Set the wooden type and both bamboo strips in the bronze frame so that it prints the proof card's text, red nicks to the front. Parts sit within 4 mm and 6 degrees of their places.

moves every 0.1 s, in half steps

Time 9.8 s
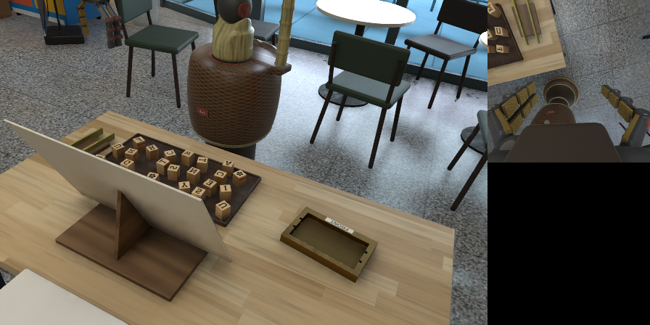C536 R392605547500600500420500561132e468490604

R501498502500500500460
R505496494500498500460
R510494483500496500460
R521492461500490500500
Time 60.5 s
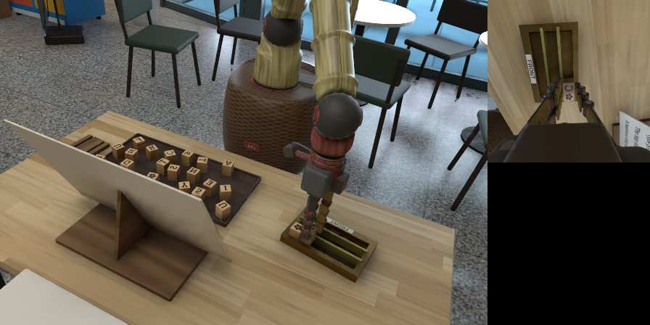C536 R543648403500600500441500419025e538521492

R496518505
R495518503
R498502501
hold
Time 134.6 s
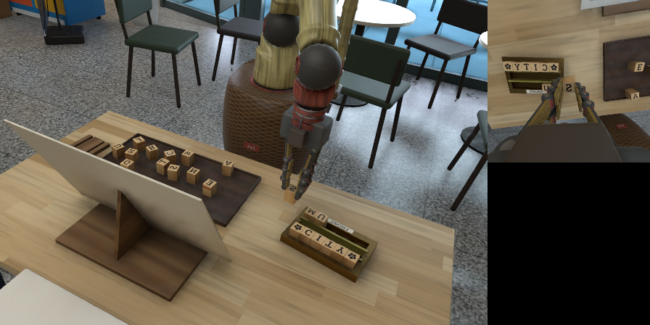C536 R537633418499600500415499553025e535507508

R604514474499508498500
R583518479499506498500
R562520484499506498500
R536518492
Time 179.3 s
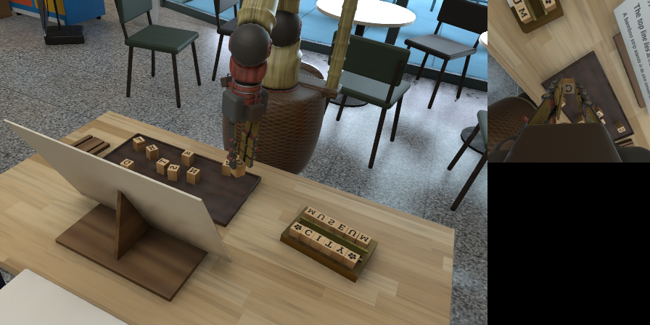C536 R506632438499600501413499451025e522500523

R607502426499594498500
R605504430496592498500
R600508433496590498500
R590510440499582498500
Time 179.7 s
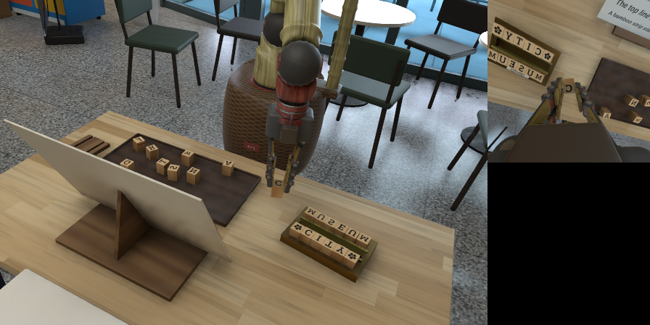C536 R528634423499600500401499517025e531505512

R577512446499570498500
R562514457497556499500
R547514470497544499500
R531512481498530497500
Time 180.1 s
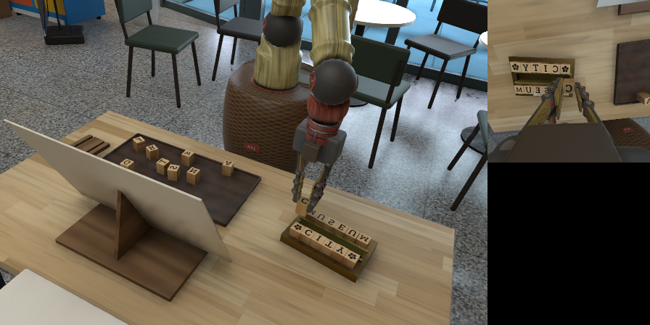C536 R540637414499600501414498551025e537511504

R516512489498518497500
R507508495499508498500
hold
hold
hold
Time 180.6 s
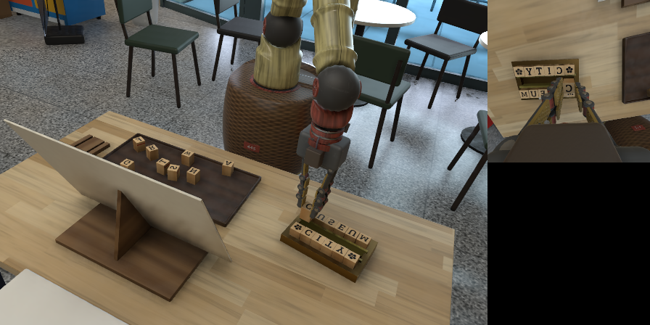C536 R543639413500600500419500558025e538512502

hold
hold
R497496502
hold
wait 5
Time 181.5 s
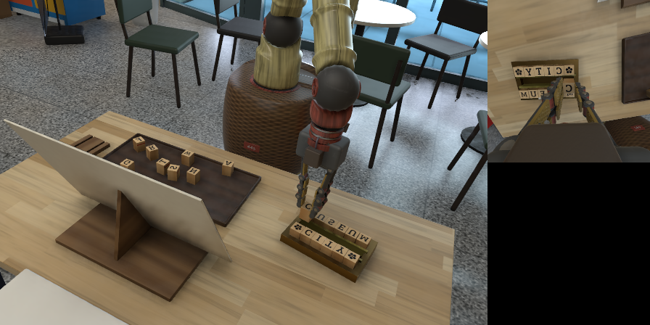C536 R542639413500600500418500558025e538512502

R498502504500502500500
R498510504
R499516503
R499518503
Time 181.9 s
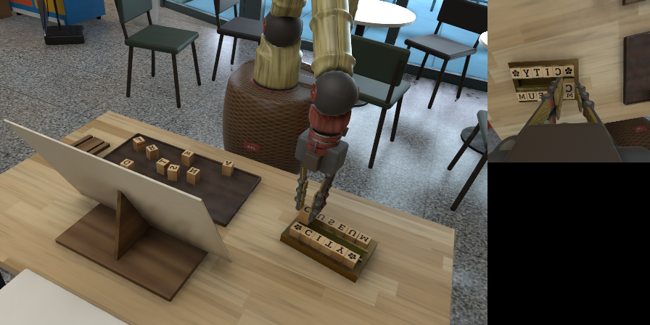C536 R542642413500600500419500559025e538514501

R499518503
R498516504499500498500
R498512504
R498510504
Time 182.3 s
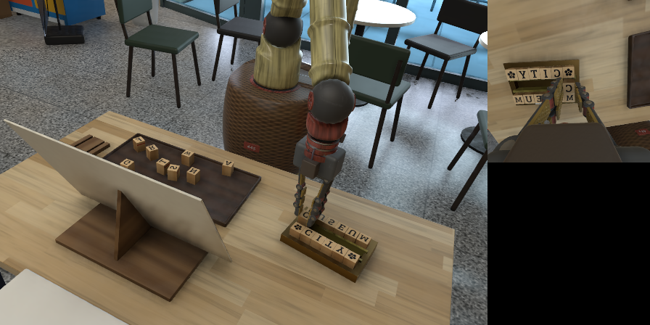C536 R542646413501600500419500559025e537515500

R497508502
R497506502
hold
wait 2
R499496503500500500510
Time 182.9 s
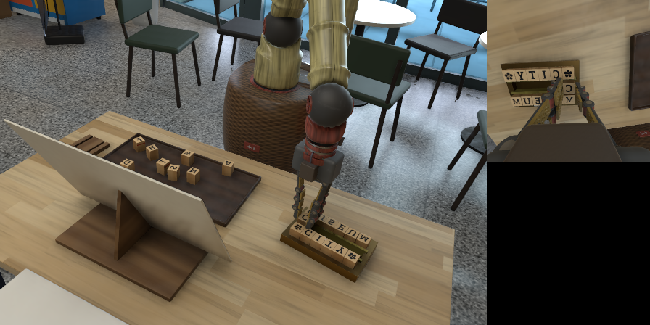C536 R542648413501600500419501559025e537516499

R499496503500500500509
hold
hold
hold
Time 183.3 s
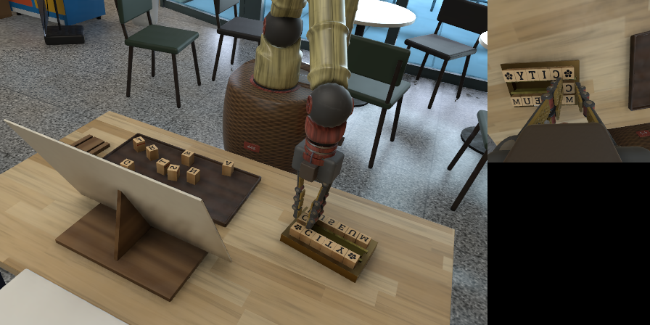C536 R542648413501600500419500559029e537516499

hold
hold
hold
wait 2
R498484504500500500503
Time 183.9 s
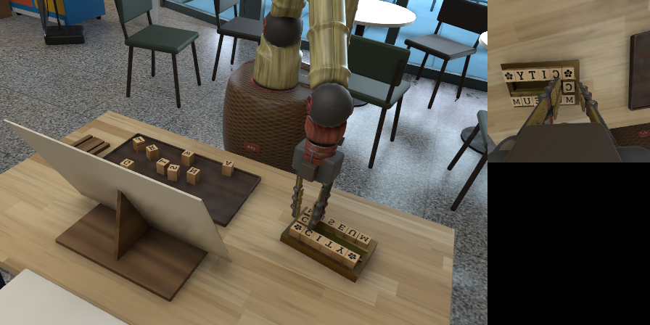C536 R542648413501600500419500559034e537516499

R493472507500502500500
R470464521
R446466538500504500500
R418468557500508500500
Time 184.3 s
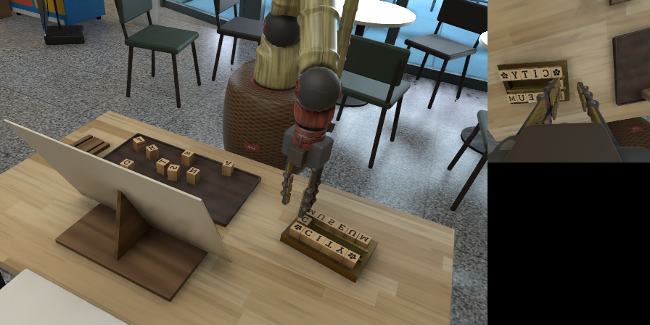C536 R536642417501600500420500560037e534511504

R397472569500510500500
R387476576500510500500
R385482577501510502500
R384486578501510502500
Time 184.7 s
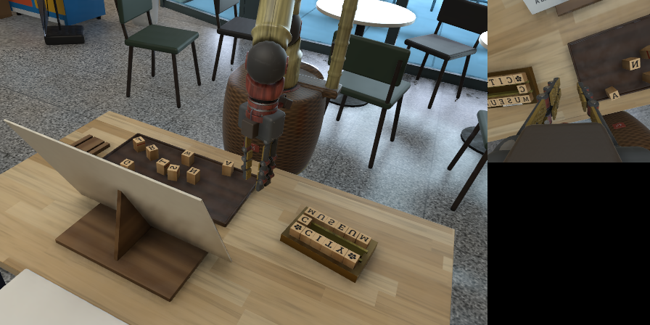C536 R509637434501600499425501567037e525504516

R383490576501510502500
R381492578501512502500
R382496579502512503500
R382498579504510502500
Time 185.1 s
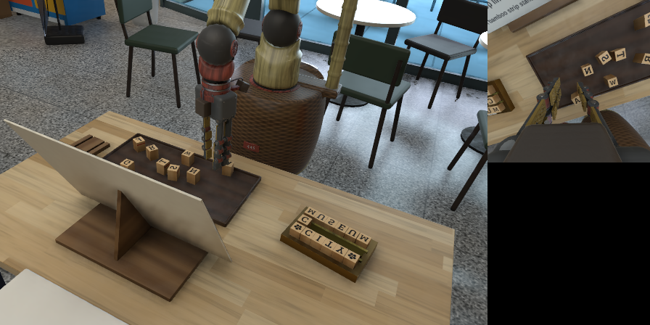C536 R484636451501600499431501573037e515500526

R382500579504510502500
R381504578501510502500
R383508576499510503500
R392512572502510503500
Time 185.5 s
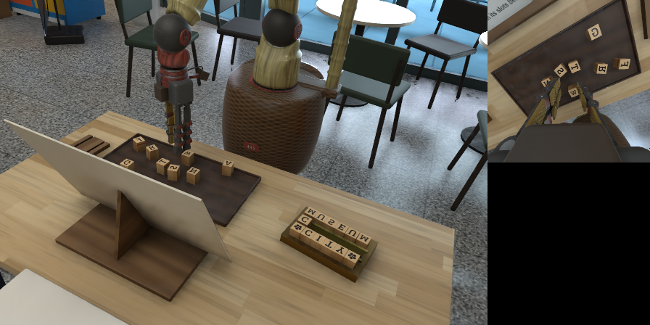C536 R462637465501600499436501577037e506499532

R404516564502508503500
R423518551501506502500
R442518540501506502500
R464516525
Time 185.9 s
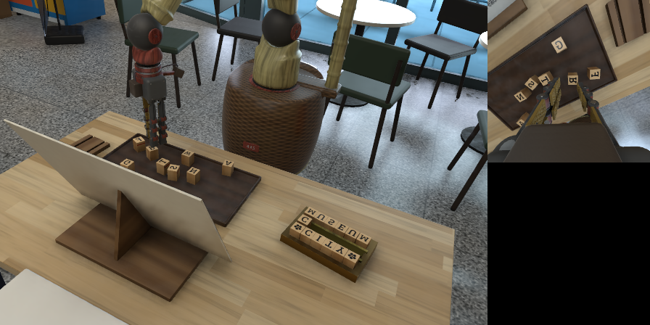C536 R443642477501600499441501580037e497502534

R482514513
R495508506
hold
R501496502
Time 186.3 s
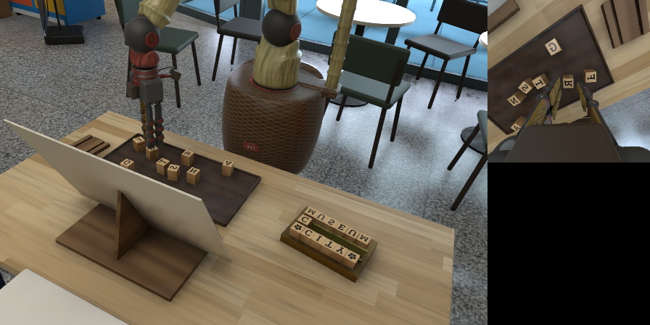C536 R442644478500600500441500580037e495503534

hold
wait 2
R503498501500502500500
R504498499
hold
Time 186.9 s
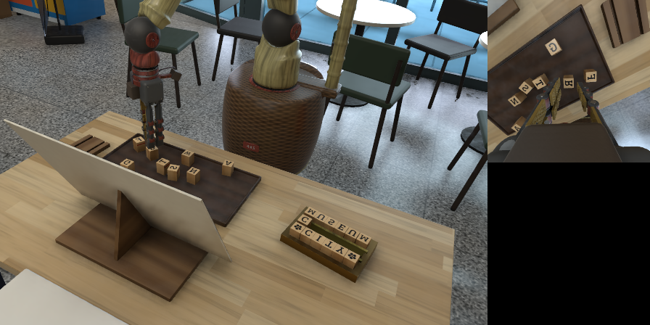C536 R442644478500600500441500581037e496503534

hold
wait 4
R501506502
R499514503
R499522503
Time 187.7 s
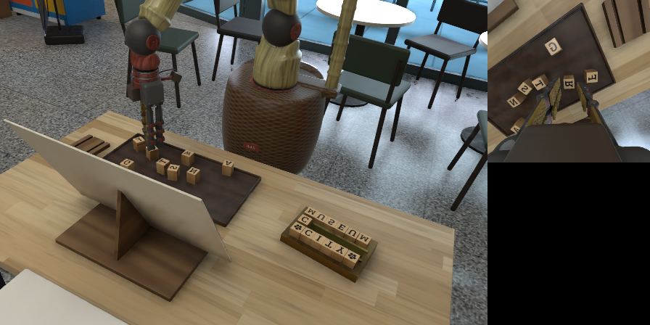C536 R442646478500600500441500581037e495504533

R501524502500498500463
R502520503
R501508502
R501500502
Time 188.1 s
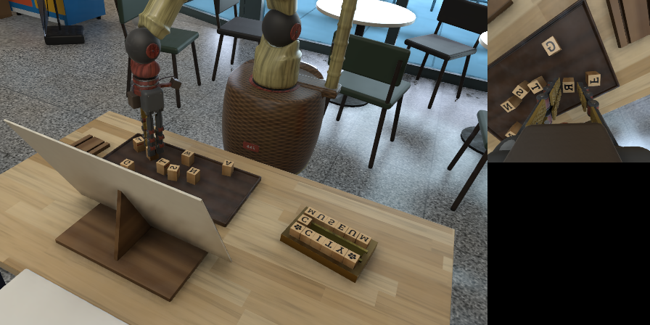C536 R442650478500600500441500580037e493506531

hold
Re506510501
hold
hold
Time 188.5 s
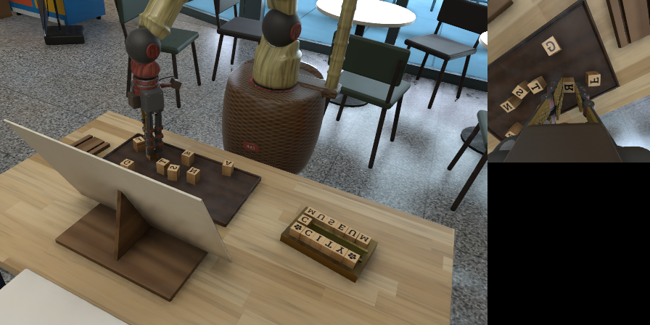C536 R442650478500600500441500580025e493506532

hold
R501484502
R501468502
R502448503
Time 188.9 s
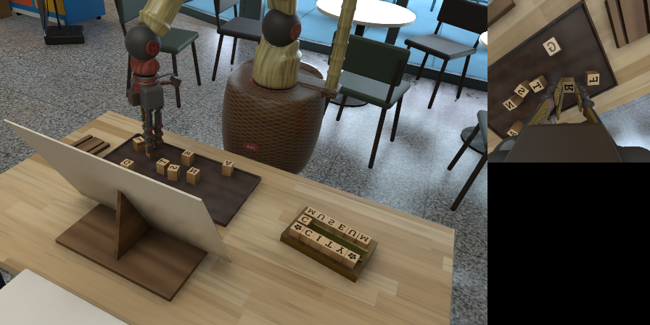C536 R442648478500600500441500580025e495505533

R506438501500502500500
R521444488500508500500
R542462473500514500500
R570474457500522500500
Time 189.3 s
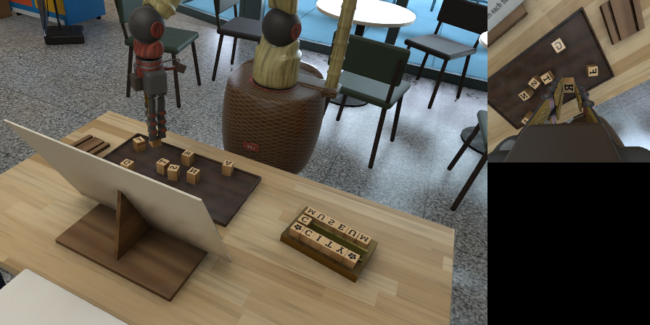C536 R446637475500600500445500584025e500500536

R592476443500530500500
R607478433500536500500
R612482430499538498500
R614488429499538498500
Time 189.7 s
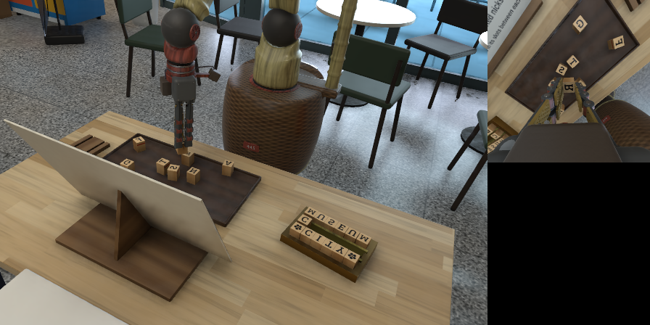C536 R465633463499600501465499594025e510498533

R614490429498538497500
R615492427498538497500
R614496429499540498500
R614498429499540498500
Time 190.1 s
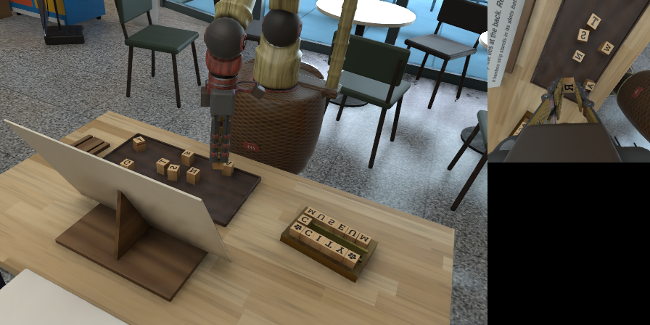C536 R490632447499600501493499600025e519499525

R614498429498540497500
R614500429498538497500
R614504429499538498500
R614506429499538498500
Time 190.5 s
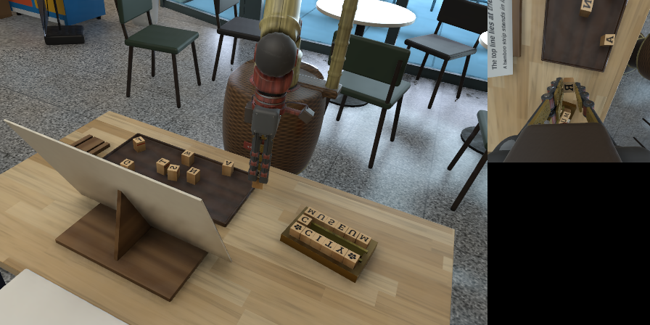C536 R515632431499600501522499598025e528503515

R609508429496538498500
R599510436496534498500
R587512447499530498500
R570514457499524498500
